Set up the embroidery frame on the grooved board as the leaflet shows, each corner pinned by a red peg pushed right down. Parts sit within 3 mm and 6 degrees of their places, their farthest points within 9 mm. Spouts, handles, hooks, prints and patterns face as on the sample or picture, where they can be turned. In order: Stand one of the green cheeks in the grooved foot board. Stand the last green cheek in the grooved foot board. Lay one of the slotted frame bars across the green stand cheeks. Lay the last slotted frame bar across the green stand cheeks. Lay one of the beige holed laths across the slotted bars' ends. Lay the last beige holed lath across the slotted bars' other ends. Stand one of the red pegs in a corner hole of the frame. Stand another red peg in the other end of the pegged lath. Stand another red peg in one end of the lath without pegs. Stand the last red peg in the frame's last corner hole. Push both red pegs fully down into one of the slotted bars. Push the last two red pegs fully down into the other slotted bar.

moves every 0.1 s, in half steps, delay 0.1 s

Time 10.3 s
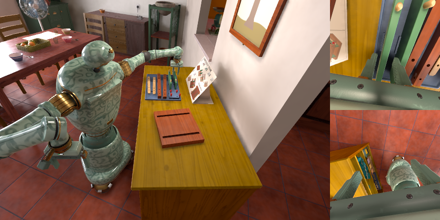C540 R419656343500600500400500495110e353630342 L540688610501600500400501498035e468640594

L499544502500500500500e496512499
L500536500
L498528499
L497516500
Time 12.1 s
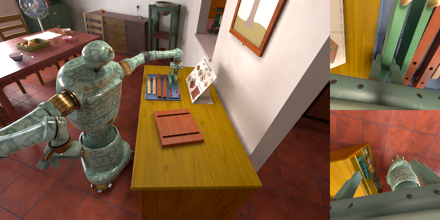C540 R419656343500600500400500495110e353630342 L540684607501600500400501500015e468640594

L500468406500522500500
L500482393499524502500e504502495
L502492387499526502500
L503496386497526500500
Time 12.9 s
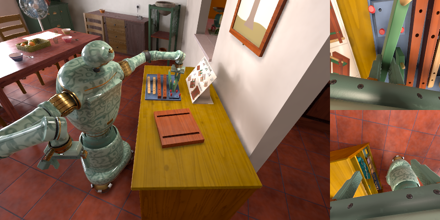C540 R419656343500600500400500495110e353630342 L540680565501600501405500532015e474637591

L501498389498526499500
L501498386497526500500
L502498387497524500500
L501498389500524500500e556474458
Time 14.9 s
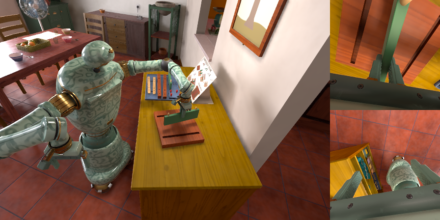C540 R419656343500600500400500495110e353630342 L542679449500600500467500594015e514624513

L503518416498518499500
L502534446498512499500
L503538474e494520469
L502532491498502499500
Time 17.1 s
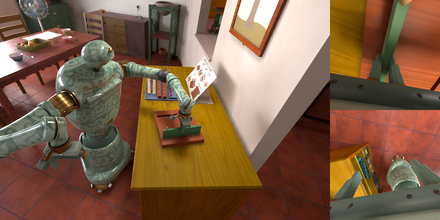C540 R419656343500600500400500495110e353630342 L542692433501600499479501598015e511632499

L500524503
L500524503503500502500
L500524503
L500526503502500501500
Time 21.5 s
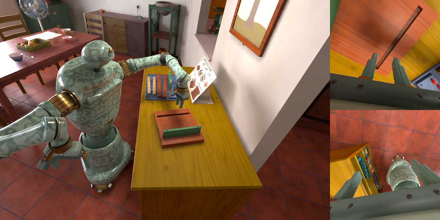C540 R419656343500600501400500495110e353630342 L538676483500600500442500582033e507621552

L488496613500474500500
L488498613502474501500
L489498614502474501500
L489496614502474501500
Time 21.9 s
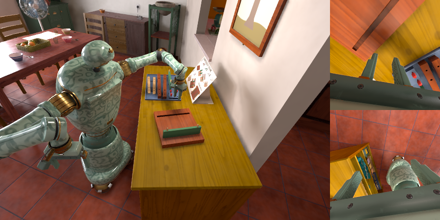C540 R419656343500600501400500495110e353630342 L536676506500600500428500570033e497625571

L488496613502474501500
L488496613502472501500
L491498612502474501500
L489498614502474501500
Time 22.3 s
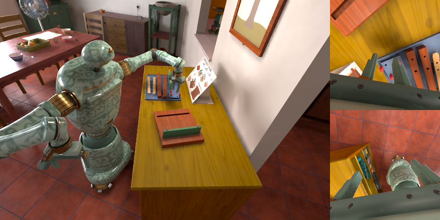C540 R419656343500600501400500495110e353630342 L534675529500600500416500555033e484631585

L489496614500474500503
L491496612500474500500
L489496614502474501500
L489496611503474500500e452532518
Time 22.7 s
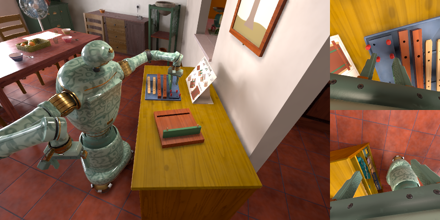C540 R419656343500600501400500495110e353630342 L532674553500600499408500538036e471638592

L489496614503472500500
L491498612502474501500
L489496614502474501500
L489496614503474500500
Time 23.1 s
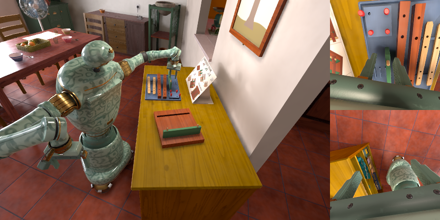C540 R419656343500600501400500495110e353630342 L530673579500600499402500518036e463642596

L488496613503474500500e474494510
L490496607503476500500e483490509
L490496597503478500500
L494498569503484500500
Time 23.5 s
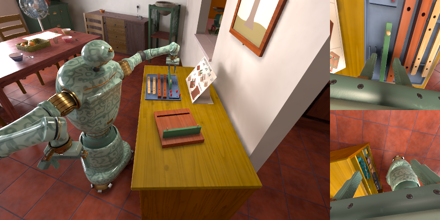C540 R419656343500600500400500495110e353630342 L528672598500600499400500503036e459641597

L498498544502488501500
L497498523
L498498509
L499498502501500498500
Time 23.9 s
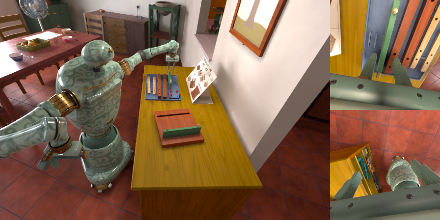C540 R419656343500600500400500495110e353630342 L527672607499600499400499496036e459641597

hold
L500500500
L500502500
L500512500
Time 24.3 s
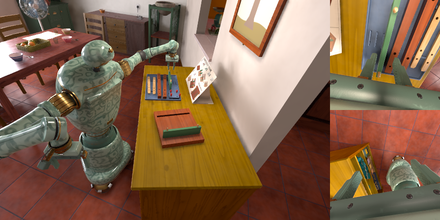C540 R419656343500600500400500495110e353629342 L527672607500600500400500496036e459641597

L498526499
L498550499
L497568500
L497568500e486530499
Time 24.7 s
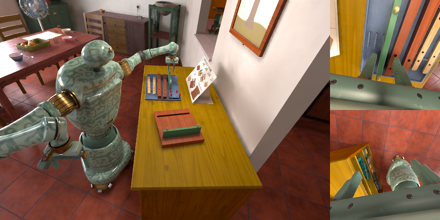C540 R419656343500600500400500495110e353630342 L527680606500600500400500496036e457644597

L498558499e488526499
L498550499
L500544500
L499538502
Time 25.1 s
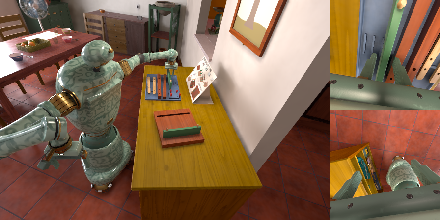C540 R419656343500600500400500495110e353630342 L527692606500600500400500496036e456648597

L499528502
L498514499500500497500
L500504500
hold
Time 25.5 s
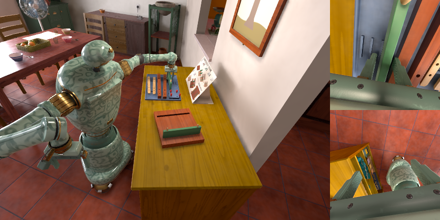C540 R419656343500600500400500495110e353630342 L527697606501600500400501496036e455649597

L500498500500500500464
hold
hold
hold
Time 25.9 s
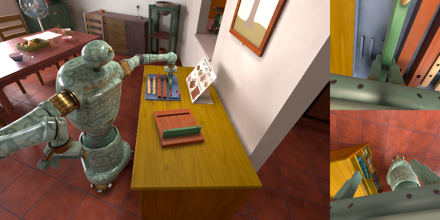C540 R419656343500600500400500495110e353630342 L527697606501600500400501496015e455649597

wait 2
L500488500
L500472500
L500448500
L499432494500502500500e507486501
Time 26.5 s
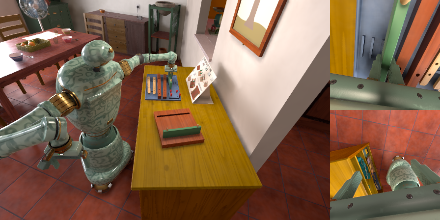C540 R419656343500600500400500495110e353630342 L527694606501600500400501496015e455647597

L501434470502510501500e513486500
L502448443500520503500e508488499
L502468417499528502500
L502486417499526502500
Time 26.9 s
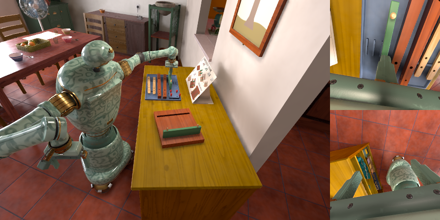C540 R419656343500600500400500495110e353630342 L528681598501600501400501505000e457645597

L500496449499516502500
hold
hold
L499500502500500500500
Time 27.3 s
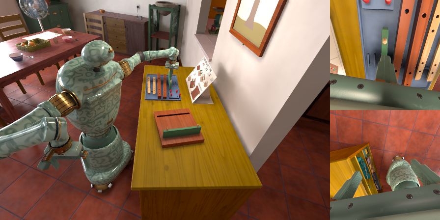C540 R419656343500600500400500495110e353630342 L528680589500600500401500515000e457644597

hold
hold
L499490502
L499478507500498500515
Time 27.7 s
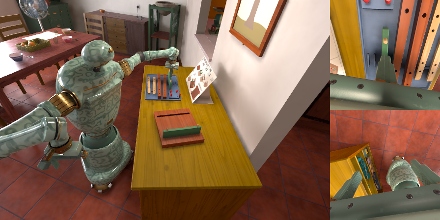C540 R419656343500600500400500495110e353630342 L528680589500600500401500515000e457643597

L500470526500492500500
L499470547500484500518
L496476563500480500500
L496482566500478500505
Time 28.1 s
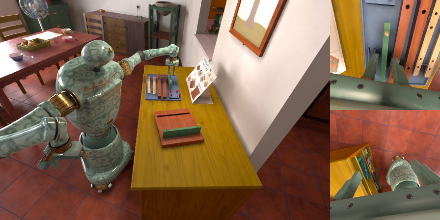C540 R419656343500600500400500495110e353630342 L528674596500600500400500508033e458641597

L498488552500484500500
L500492533501490498500
Le502506501
L499498504500498500500
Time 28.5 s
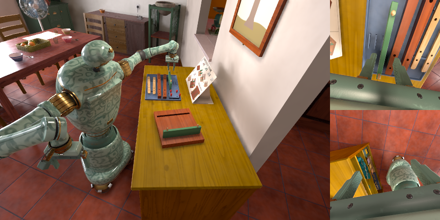C540 R419656343500600500400500495110e353630342 L528672606501600500400501497038e459641597

hold
hold
L500510500
L499526502
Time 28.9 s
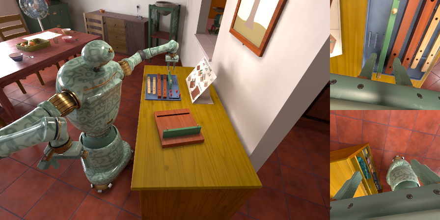C540 R419656343500600500400500495110e353630342 L528673606501600500400501497038e459641597

L499550502
L499568502e486526499
L499568502e486530499
L500558500
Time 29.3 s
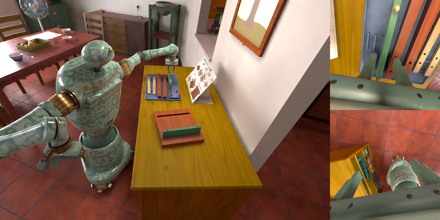C540 R419656343500600500400500495110e353630342 L527684606500600500400500497038e456646597

L498548499
L500544500
L499538502
L499530502
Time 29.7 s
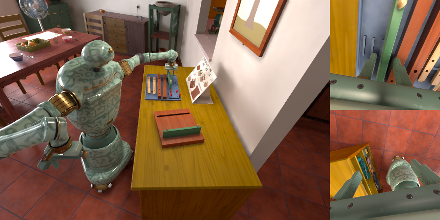C540 R419656343500600500400500495110e353630342 L528694606500600500400500497038e455648597

L497516500
hold
L500498500
L500498500500500500462
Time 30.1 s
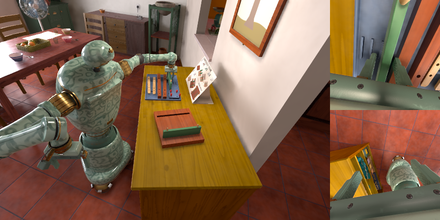C540 R419656343500600500400500495110e353630342 L527697606501600500400501497038e455648597

hold
hold
hold
hold
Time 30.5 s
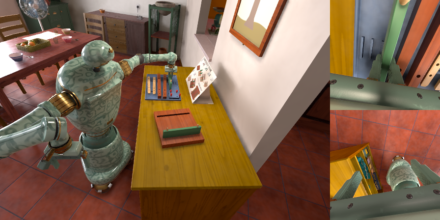C540 R419656343500600500400500495110e353630342 L527697606501600500400501497015e455648597

hold
L500488500
L500472500
L500448500e503492500
L499432494500502500500e507486501
L501432470500510500500e507484501
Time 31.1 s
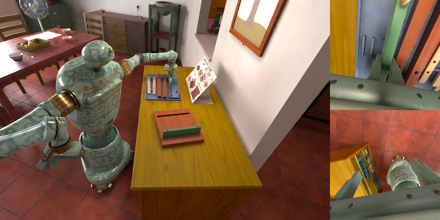C540 R419656343500600500400500495110e353630342 L527690606501600500400501497015e456646597

L503446441500518500500e507484501
L503466416500526500500e507486501
L504482398500532500500e511488499
L504494391499534502500e519494495
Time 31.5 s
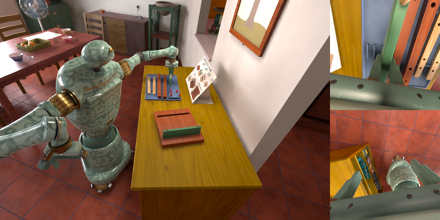C540 R419656343500600500400500495110e353630342 L528680593501600500401501512015e457644597

L503498390499536502500
L503498390499536502500
L503498390497534500500
L504498388497534500500
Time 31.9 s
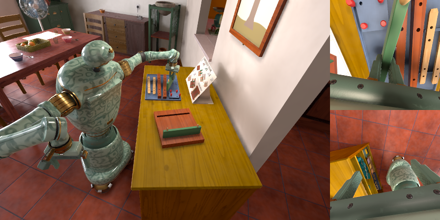C540 R419656343500600500400500495110e353630342 L529680570500600501407500536015e463641596

L504498391498534499500
L504498391500536500500
L503498393499536502500
L503498393499534502500
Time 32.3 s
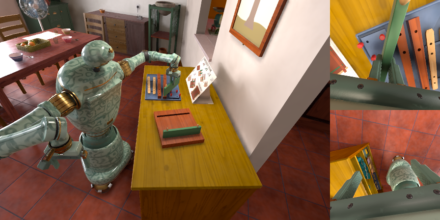C540 R419656343500600500400500495110e353630342 L529679547501600501419500558015e474636591

L504498391498534499500
L504498391498534499500
L504498391498534499500e568468446
L503498393500536500500e565464440
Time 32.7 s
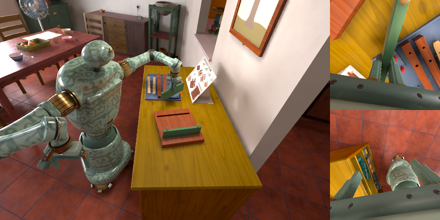C540 R419656343500600500400500495110e353630342 L530680525501600500435500576015e488631581

L504496394500536500500
L504498391497534500500
L506498393497534500500
L504498394498534499500
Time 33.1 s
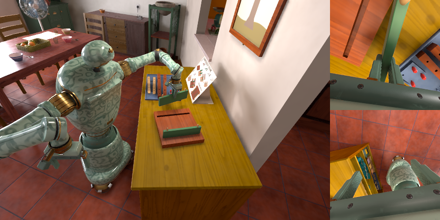C540 R419656343500600500400500495110e353630342 L531679502500600500457500590015e501625566

L504504401498532499500
L503520421498524499500
L502536448500516500500
L501538476
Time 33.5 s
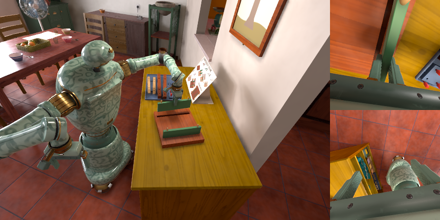C540 R419656343500600500400500495110e353630342 L531682484500600500476500597015e508626552

L502530491498504499500
L498516499
L499504502
hold
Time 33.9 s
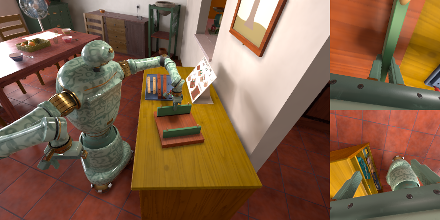C540 R419656343500600500400500495110e353630342 L531688482501600500479500598015e509628551

hold
hold
L500502500
L498508499500498500500
L497510500
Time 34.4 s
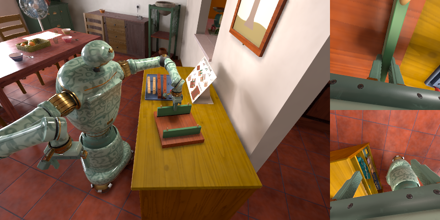C540 R419656343500600500400500495110e353630342 L532689482500600500478500598015e509628551

L499510502e500498500
L499510502
L500510500
L500512500
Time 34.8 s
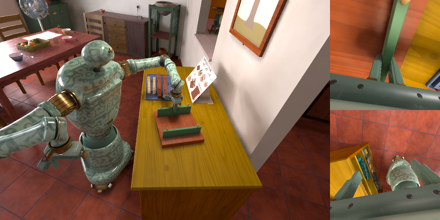C540 R419656343500600500400500495110e353630342 L532691482501600500478500598015e509628551

L499514502
L500518503
L500522503500498503500
L500522503
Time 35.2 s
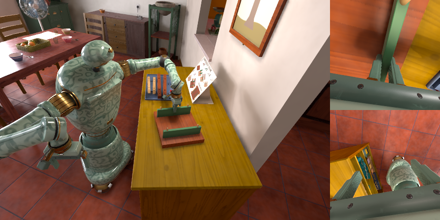C540 R419656343500600500400500495110e353630342 L532692482500600500478500598015e509629551

L500524503
L500524503
L499526504
L499528504
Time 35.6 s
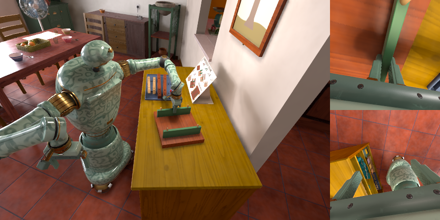C540 R419656343500600500400500495110e353630342 L532694482500600500478500598015e509630550

L499532504502498504500
L501538506
L503502500500500500500
L502502501502500501500
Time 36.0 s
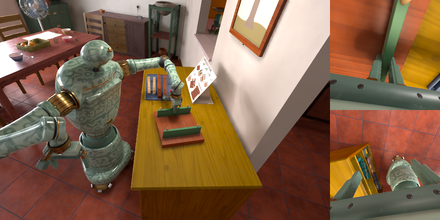C540 R419657343500600501400500495110e353630342 L532694482500600500478500598015e509630551

hold
hold
hold
hold
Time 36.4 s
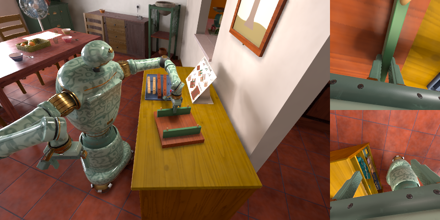C540 R419656343500600500400500495110e353630342 L532694481500600501478500598015e509630550

L500498500
hold
hold
hold
L500500500500500500515
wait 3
